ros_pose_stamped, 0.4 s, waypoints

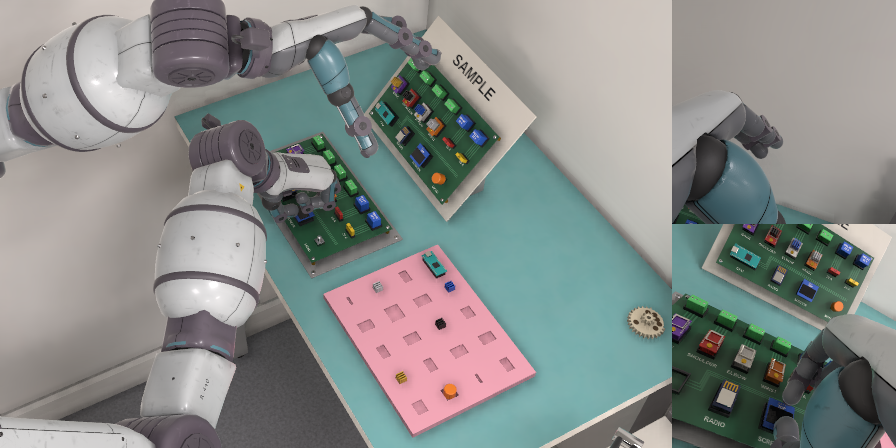R 774 -124 854, 5 4 -100, 85 -52 2, 4, tips 24 40 133, 27 76 135, 8 53 88. L 710 -326 1267, 21 -72 -66, -97 -10 -21, 119, tips 21 14 152, 30 -130 154, 6 -130 154. Base. Camera 35 -747 1988, 51 38 -77, 60 -80 0
right_pose: {position: {x: 0.7737, y: -0.1236, z: 0.8540}, orientation: {x: -0.872, y: -0.489, z: -0.031, w: 0.005}}
right_gripper: {position: 0.0040}
right_thumb: {thumb_x: 0.0238, thumb_y: 0.0403, thumb_z: 0.1329}
right_index: {index_x: 0.0267, index_y: 0.0760, index_z: 0.1351}
right_middle: {middle_x: 0.0084, middle_y: 0.0534, middle_z: 0.0884}
left_pose: {position: {x: 0.7097, y: -0.3258, z: 1.2666}, orientation: {x: 0.647, y: -0.641, z: 0.362, w: 0.198}}
left_gripper: {position: 0.1190}
left_thumb: {thumb_x: 0.0214, thumb_y: 0.0135, thumb_z: 0.1519}
left_index: {index_x: 0.0299, index_y: -0.1296, index_z: 0.1536}
left_middle: {middle_x: 0.0058, middle_y: -0.1301, middle_z: 0.1545}
base: {forward: 0.0000, left: 0.0000, turn_left: 0.000}

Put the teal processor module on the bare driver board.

right_pose: {position: {x: 0.7752, y: -0.1329, z: 0.8700}, orientation: {x: -0.872, y: -0.489, z: -0.030, w: 0.005}}
right_gripper: {position: 0.0075}
right_thumb: {thumb_x: 0.0238, thumb_y: 0.0383, thumb_z: 0.1329}
right_index: {index_x: 0.0257, index_y: 0.0780, index_z: 0.1351}
right_middle: {middle_x: 0.0084, middle_y: 0.0545, middle_z: 0.0921}
left_pose: {position: {x: 0.7094, y: -0.3258, z: 1.2658}, orientation: {x: 0.647, y: -0.641, z: 0.362, w: 0.198}}
left_thumb: {thumb_x: 0.0213, thumb_y: 0.0135, thumb_z: 0.1519}
left_index: {index_x: 0.0300, index_y: -0.1295, index_z: 0.1536}
